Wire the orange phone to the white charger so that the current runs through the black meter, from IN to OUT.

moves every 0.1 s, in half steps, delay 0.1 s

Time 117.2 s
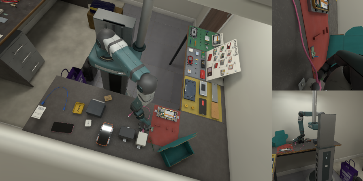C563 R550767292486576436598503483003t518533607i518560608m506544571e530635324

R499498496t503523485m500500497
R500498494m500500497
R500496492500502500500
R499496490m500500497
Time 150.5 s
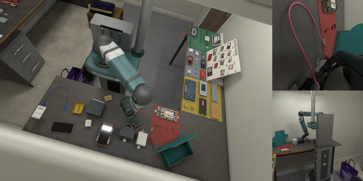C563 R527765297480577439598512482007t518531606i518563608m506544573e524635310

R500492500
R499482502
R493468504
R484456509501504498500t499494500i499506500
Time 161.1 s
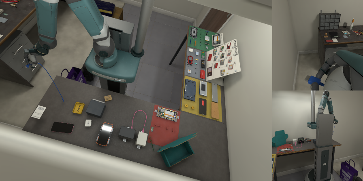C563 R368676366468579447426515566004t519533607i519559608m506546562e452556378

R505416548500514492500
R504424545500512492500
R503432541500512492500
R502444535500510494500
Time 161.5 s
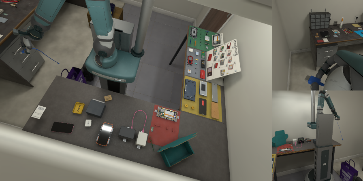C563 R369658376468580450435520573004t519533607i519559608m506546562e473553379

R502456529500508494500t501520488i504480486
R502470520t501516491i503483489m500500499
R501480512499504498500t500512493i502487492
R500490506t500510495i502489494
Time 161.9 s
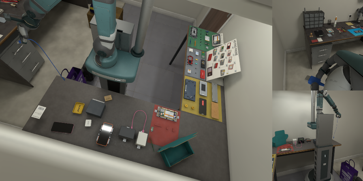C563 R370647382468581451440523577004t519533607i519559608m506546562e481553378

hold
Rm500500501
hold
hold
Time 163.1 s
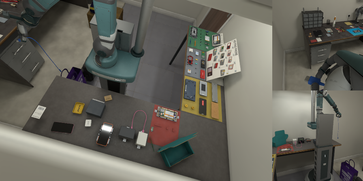C563 R369647383468581451441523577004t518533607i519559608m506546562e481553378

hold
hold
hold
hold
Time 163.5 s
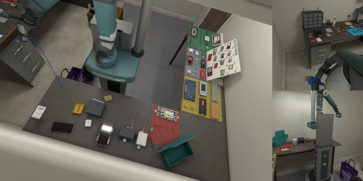C563 R369647383468581451441523577004t518533607i519559608m506546562e481553378

hold
hold
hold
hold
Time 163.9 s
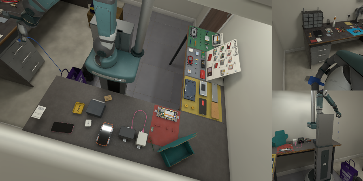C563 R369647383468581451441523577004t518533607i519559608m506546562e481553378

hold
hold
hold
hold
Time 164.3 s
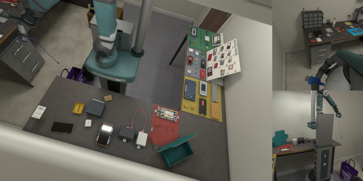C563 R369647383468581451441523577004t518533607i519559608m506546562e481553378

hold
hold
B499500501
B497500507
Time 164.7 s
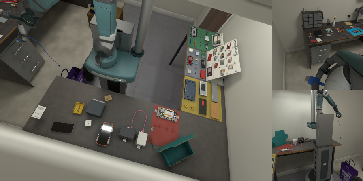C563 R369647383468581451441523577004t518533607i519559608m506546562e481553378

B492500517
B487500529
R502500501 B482499538
B478499547
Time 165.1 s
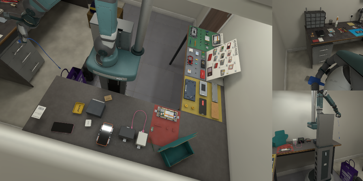C563 R371647380471581449436523573004t518533607i519559608m506546562e483553384

B475499554
B472498561
B469498568
R500500500 B466498572
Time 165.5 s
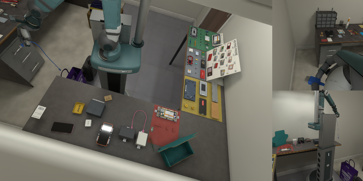C563 R376647374479581446426523563004t518533607i519559608m506546562e486553393

B464497576
B463497579
Rt502510496i502489493 B463497579
B463497579
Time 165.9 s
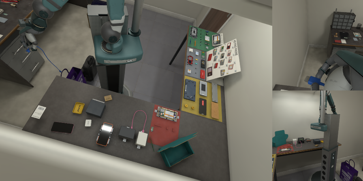C563 R385647367492581442413523545004t518533607i519559608m506546562e487553410

B463497578
B464497574
B466498571
B469498566
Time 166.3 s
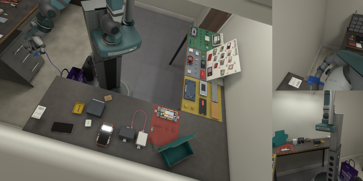C563 R396647361506581442405523523004t519533607i521559608m506546562e485553428

B472498560
B476498552
B480499543
R499500498 B484499534
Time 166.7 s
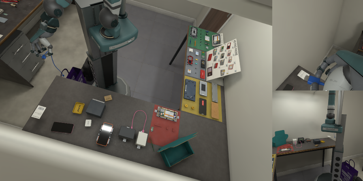C563 R405647359516581444403523505004t519533607i521559608m506546562e480553441

B488499525
B493499516
R500500500 B498499508
B506499507
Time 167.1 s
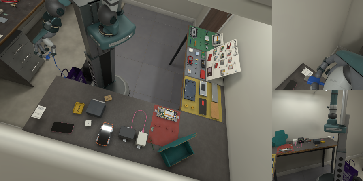C563 R408647359521581445403523497004t519533607i521559608m506546562e477553446

B515500514
B526500525
B535501534
R503500497 B544501542
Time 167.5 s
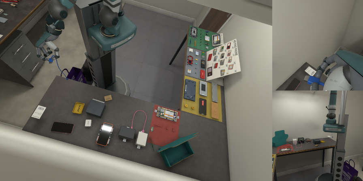C563 R415647353522581446403523494004t519533607i521559608m506546562e481553442

B552502548
Rt502510495 B558503553
R503500497 B562503557
B566504558
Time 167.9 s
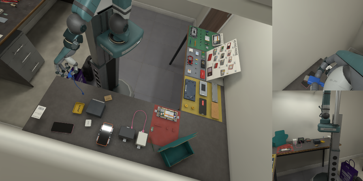C563 R444647332529581450404523482004t519533607i521559608m506546562e498553429

B568504560
R502498501 B568504560
B567504558
B564504555
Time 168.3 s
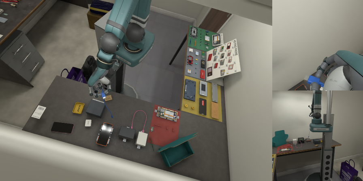C563 R486647310538581455409523465004t520533607i521559608m506546562e522553416

B559504550
B553503544
B545503536
B537502529
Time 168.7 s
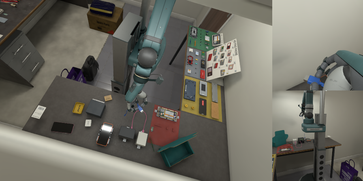C563 R527647297544581462416523452004t520533607i521559608m506546562e546553407

R496500501 B528502521
B518501513
B508501505
B503501497
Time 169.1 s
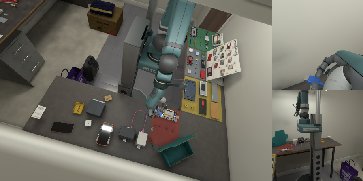C563 R547647293546581465419523446004t520533607i521559608m506546562e558553404

B503501489
Rt502510496 B505501480
B508501471
R500500500 B512501462
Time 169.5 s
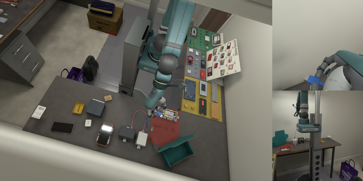C563 R544647293546581464418523448004t520533607i521559608m506546562e559553403

B514501453
B516500445
R499500498 B518500437
B520500431
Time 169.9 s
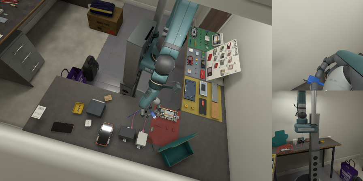C563 R535647291540581457411523461004t520533607i521559608m506546562e566553397

B521499425
B522499419
R498500501 B524499415
B525498413
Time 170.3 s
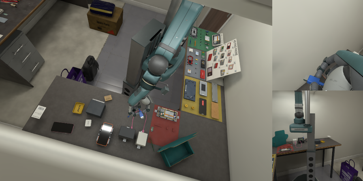C563 R522647292531581451405523478004t520533607i521559608m506546562e572553391

B525498410
B525498410
B525498412
B525498412
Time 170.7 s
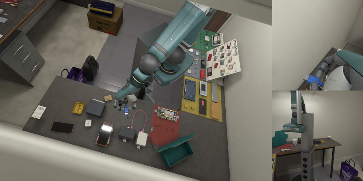C563 R505647296518581445403523502004t520533607i521559608m506546562e578553380

B524498415
B523498419
B522498424
B521498429
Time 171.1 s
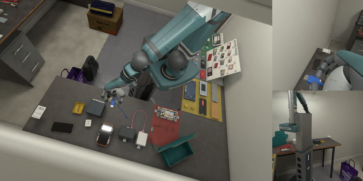C563 R489647305503581442407523527004t521533607i521559608m506546562e582553366

R500500500 B519498436
B517498444
B514499452
B512499461
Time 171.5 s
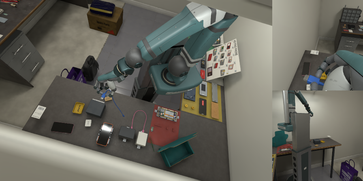C563 R481647313493581442412523542004t521533607i521559608m506546562e582553359

B510499469
R500500500 B507499478
B504499487
R501500502
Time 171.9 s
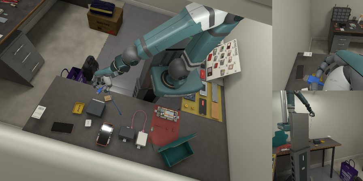C563 R476647318488581443417523551004t521533607i521559608m506546562e582553354

R501498502
hold
hold
hold
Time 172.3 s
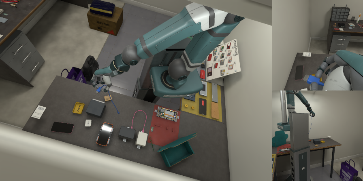C563 R476647318487581443417523552004t521533607i521559608m506546562e582553353

R500500500
hold
hold
B500500500
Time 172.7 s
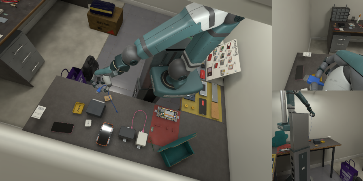C563 R476647318487581443417523551004t521533607i521559608m506546562e582553353

hold
hold
hold
hold
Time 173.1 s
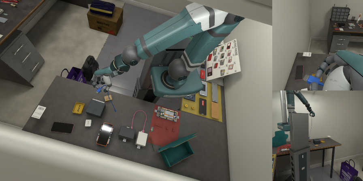C563 R476647318487581443417523551004t521533607i521559608m506546562e582553353

hold
hold
hold
hold
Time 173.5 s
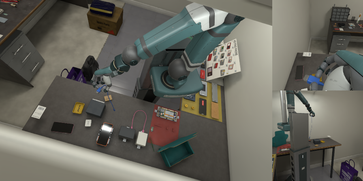C563 R476647318487581443417523551004t521533607i521559608m506546562e582553353

hold
hold
hold
Rt502510495
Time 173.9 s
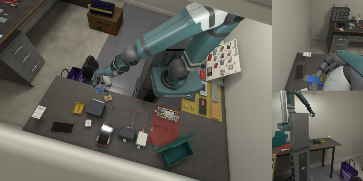C563 R476647318487581443417523551004t521533607i521559608m506546562e582553353

hold
hold
hold
hold
